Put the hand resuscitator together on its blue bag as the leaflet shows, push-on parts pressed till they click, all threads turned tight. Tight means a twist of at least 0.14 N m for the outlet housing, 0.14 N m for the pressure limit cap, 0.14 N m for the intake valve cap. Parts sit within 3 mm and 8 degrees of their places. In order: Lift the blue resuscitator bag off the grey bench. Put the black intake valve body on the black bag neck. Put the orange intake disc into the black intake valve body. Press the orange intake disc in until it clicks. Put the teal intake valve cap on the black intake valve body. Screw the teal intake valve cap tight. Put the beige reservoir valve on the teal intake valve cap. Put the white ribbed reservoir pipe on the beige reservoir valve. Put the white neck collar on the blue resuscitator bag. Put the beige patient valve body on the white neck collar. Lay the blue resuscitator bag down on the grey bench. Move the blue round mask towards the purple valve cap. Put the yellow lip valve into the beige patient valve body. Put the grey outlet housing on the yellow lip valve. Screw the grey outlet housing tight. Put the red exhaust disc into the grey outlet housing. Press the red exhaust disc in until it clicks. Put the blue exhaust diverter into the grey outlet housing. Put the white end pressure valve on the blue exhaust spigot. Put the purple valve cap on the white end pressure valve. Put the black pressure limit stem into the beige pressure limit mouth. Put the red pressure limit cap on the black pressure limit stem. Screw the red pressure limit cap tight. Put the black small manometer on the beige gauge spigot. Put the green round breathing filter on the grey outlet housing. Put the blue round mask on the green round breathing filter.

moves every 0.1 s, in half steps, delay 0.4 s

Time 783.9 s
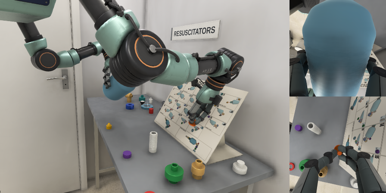C515 R546560409474591532579500561000t500491645i512509647m488508646e495505345 L467546480537582457569507572117t500567646i512433647m488433647e389516452

R423438576531474508500
R420432573532472508500
R420426568532474508500
R420424562534474507500
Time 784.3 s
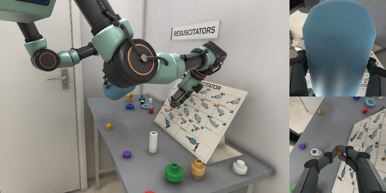C515 R530550428462581545567491573000t500491645i512509647m488508646e491509352 L467545480537582457569507572117t500567646i512433647m488433647e389516452

R424424554532474506500
R437436539527478505500
R454452525520486503500 Lt500451500i500542502m500542502
R476476511511492502500
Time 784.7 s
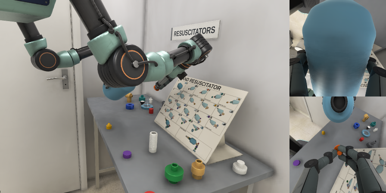C515 R514535443449568553554477581000t500491645i512509647m488508646e486511359 L467546480537582457569507572117t500567646i512433647m488433647e389516452

R490490501
hold
hold
hold
